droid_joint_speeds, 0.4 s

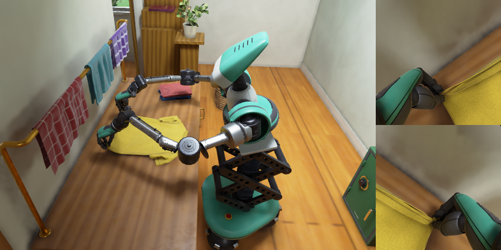R joints 92 34 -67 78 45 -72 47, 730 -169 868, 10 -1 -99, 99 -8 10, 0, tips 15 40 125, 22 51 126, 2 47 125, -12 47 122, -27 49 109. L joints 93 27 -66 68 50 -66 34, 752 133 866, 9 -1 -100, -99 9 -9, 0, tips 15 -40 125, 22 -53 126, 5 -53 126, -13 -47 122, -27 -49 109. Torso joints 136. Base. Camera 403 1166 1737, -4 -81 -59, -100 3 2

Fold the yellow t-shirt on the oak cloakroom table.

[0.17, -0.30, -0.06, -0.65, 0.35, -0.11, -0.36, 1.00, 0.000, 0.000, 0.000, 0.000, 0.000, 0.000, 0.000, 0.000, 0.000, 0.000, 0.000, 0.000, 0.000, 0.000, 0.000, 0.16, -0.39, 0.03, -0.79, 0.26, -0.15, -0.43, 1.00, 0.000, 0.000, 0.000, 0.000, 0.000, 0.000, 0.000, 0.000, 0.000, 0.000, 0.000, 0.000, 0.000, 0.000, 0.000, -0.001, 0.000, 0.000, 0.000]
